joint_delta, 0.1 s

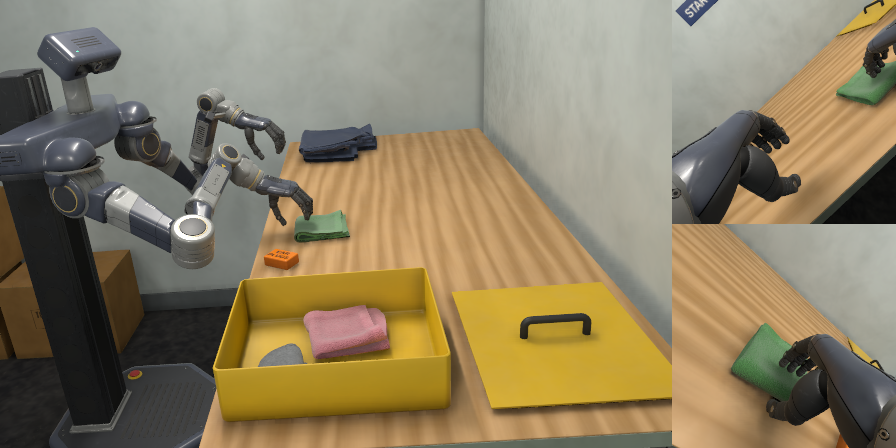R joints 17 72 -75 102 26 -90 68, 536 -3 47, 24 2 -97, 97 7 24, 49, tips 15 15 125, 21 79 126, 4 79 126, -13 79 122, -28 81 110. L joints 60 53 -29 123 60 -100 5, 449 286 150, 33 -8 -94, -91 24 -34, 46, tips 15 -16 124, 21 -77 126, 4 -78 126, -13 -78 121, -28 -80 109. Torso joints 407. Base. Camera 711 -1530 639, -4 93 -38, 100 1 -8

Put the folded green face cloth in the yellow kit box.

R505484479498482516511501t500500500i500500500m500500500r500500500l500500500 L500498499500499501499501t500500500i500501500m500500500r500500500l500500500 B500500500
